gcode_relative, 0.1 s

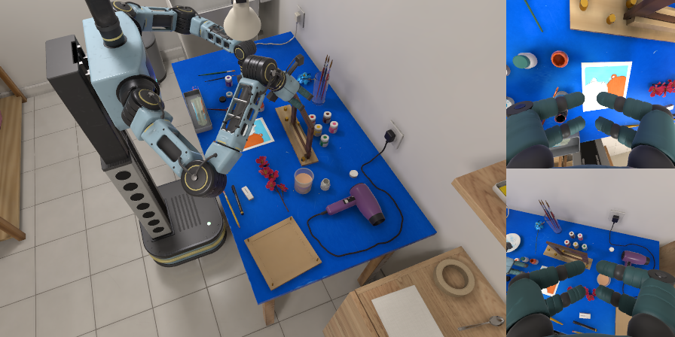R 520 -293 442, 62 17 -77, 26 -97 0, 12, tips 19 -14 109, 19 14 109, -19 14 109, -19 -14 109. L 479 51 129, 0 -22 -98, 0 -98 22, 13, tips 19 14 110, 19 -14 109, -19 -14 109, -19 14 109. Base. Camera 160 -975 1185, 16 54 -83, 94 -34 -5

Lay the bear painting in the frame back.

T1 G91 G1 X-0.4 Y-1.7 Z-0.3 A0.0 B0.0 C0.0 S12.0
T2 G91 G1 X-0.2 Y-1.5 Z0.2
M100 (base) 0.0 -0.7 0.0
